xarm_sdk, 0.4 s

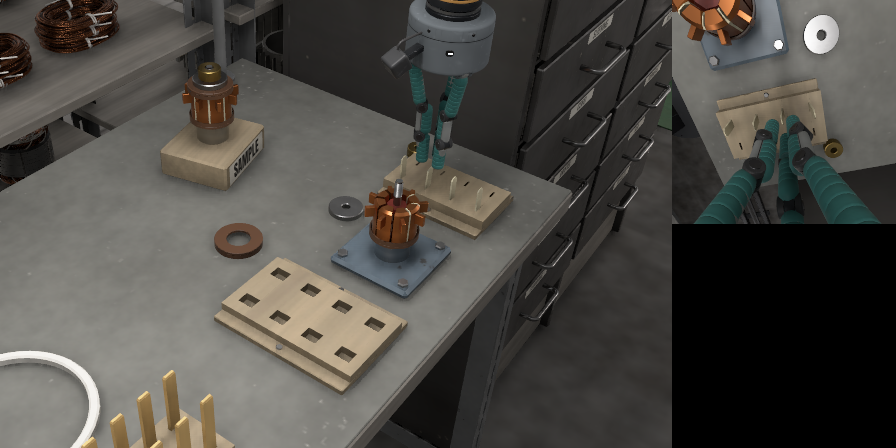R 579 -29 73, 0 0 -100, 91 41 0, 12. Camera 247 849 689, 37 -69 -62, -86 -50 4
arm.set_servo_cartesian([579.1, -28.8, 72.7, 179.9, -0.2, 114.2])
arm.set_gripper_position(79)

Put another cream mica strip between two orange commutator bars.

arm.set_servo_cartesian([578.0, -28.7, 61.9, 178.9, 0.9, 114.2])
